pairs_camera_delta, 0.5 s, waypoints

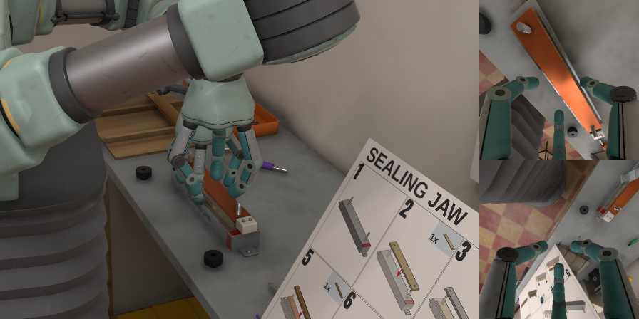R -31 28 1045, -4 89 45, 88 -18 44, 41, tips 0 -29 146, 25 14 146, -25 14 147. L -61 41 1342, -4 89 45, 91 -15 39, 72, tips 0 45 146, 38 -22 146, -38 -22 147. Base. Camera 688, 4 -90 -44

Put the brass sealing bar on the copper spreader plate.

R: position x=+0 y=+0 z=+0 grip=-1 thumb thumb_x=+0 thumb_y=+0 thumb_z=+0 index index_x=+0 index_y=-1 index_z=+0 middle middle_x=+0 middle_y=+0 middle_z=+0 | L: position x=-5 y=-38 z=+0 rotation rx=-0.6 ry=+0.1 rz=+0.1 grip=-1 thumb thumb_x=+0 thumb_y=-1 thumb_z=+0 index index_x=+0 index_y=-1 index_z=+0 middle middle_x=+0 middle_y=+0 middle_z=+0 | base forward=+0 left=+0 turn_left=+0.0
